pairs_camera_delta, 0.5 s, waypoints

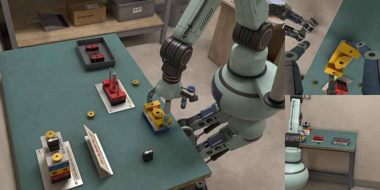R 80 56 1055, -8 73 68, -91 23 -35, 120, tips 0 -73 147, 57 29 148, -59 30 148. Camera 796, 9 -73 -68

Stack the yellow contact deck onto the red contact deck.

position x=+2 y=-17 z=-15 rotation rx=-1.2 ry=-1.6 rz=+1.7 grip=-15 thumb thumb_x=+0 thumb_y=+0 thumb_z=+0 index index_x=-17 index_y=-2 index_z=+1 middle middle_x=+16 middle_y=-4 middle_z=+1
